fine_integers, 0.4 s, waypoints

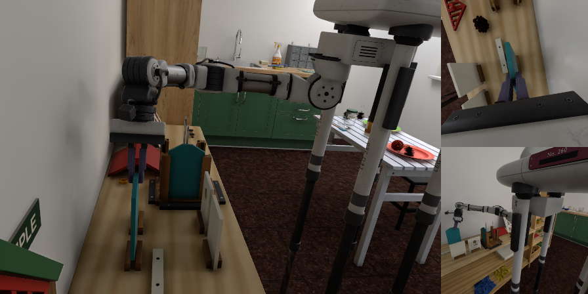R 796 316 197, 1 32 -95, 100 -1 0, 8. Base. Camera 772 977 528, -21 -91 -35, -98 18 11
79589,31586,19747,-20612,-20337,-3428,807,0,0,0

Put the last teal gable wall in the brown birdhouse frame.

78610,28422,28260,-23056,-20051,-5106,7,2,-15,0
